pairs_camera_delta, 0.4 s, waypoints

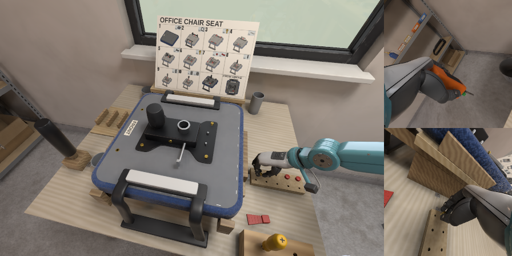R 257 166 616, 0 66 75, -84 -40 36, 4, tips 15 36 124, 24 55 126, 6 55 125. L -664 -24 484, -5 68 73, 83 43 -36, 35, tips 21 -21 124, 22 -72 126, 5 -69 125. Base. Camera 645, 0 -67 -75

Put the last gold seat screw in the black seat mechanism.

R: position x=+11 y=-76 z=-53 rotation rx=-0.3 ry=-0.6 rz=-0.1 grip=-4 thumb thumb_x=+1 thumb_y=+3 thumb_z=-1 index index_x=+0 index_y=-2 index_z=-1 middle middle_x=+0 middle_y=-1 middle_z=+1 | L: position x=+0 y=-1 z=-1 rotation rx=+0.1 ry=+0.0 rz=+0.0 grip=-16 thumb thumb_x=-1 thumb_y=-42 thumb_z=-17 index index_x=-2 index_y=+25 index_z=-8 middle middle_x=+0 middle_y=+20 middle_z=-9 | base forward=+0 left=+0 turn_left=+0.0
